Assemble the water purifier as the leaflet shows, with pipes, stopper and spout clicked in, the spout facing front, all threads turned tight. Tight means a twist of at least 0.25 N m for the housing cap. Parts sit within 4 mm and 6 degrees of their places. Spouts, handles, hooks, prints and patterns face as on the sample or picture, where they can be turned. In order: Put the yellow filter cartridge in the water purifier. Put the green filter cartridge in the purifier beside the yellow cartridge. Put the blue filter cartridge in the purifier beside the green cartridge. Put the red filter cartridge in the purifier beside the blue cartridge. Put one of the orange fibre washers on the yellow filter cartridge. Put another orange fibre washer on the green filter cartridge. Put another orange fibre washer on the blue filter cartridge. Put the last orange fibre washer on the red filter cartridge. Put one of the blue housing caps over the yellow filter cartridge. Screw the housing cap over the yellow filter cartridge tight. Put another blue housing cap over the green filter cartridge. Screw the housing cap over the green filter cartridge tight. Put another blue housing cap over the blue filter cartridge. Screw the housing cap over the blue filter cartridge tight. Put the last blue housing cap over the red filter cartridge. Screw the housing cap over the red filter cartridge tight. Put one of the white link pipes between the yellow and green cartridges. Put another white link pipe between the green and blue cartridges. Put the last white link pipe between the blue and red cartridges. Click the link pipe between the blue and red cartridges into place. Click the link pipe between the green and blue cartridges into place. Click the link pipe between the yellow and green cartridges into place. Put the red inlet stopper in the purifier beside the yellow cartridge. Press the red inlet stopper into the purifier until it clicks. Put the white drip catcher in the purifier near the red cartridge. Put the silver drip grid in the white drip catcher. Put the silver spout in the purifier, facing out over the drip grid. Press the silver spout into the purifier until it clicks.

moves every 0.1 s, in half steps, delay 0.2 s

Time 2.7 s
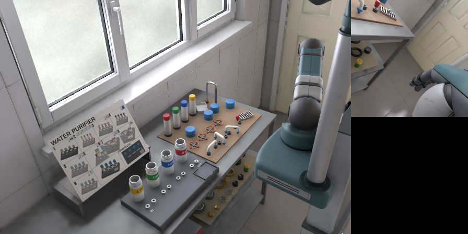C535 R623777551500600500533500594096t515488623i521606624m504606625e631647562

R500538500e500538500
R500538500e500538500
R500538500e500538500
R500538500e500538500
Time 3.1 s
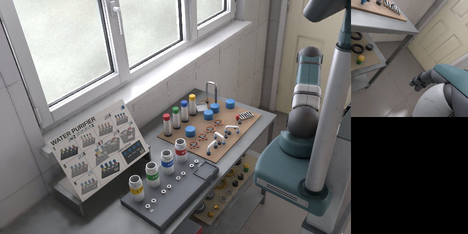C535 R623786551500600500533500594096t515488623i521606624m504606625e631656562

R500536500e500538500
R500534500e500534500
R500530500e499528498
R500522500e497520495
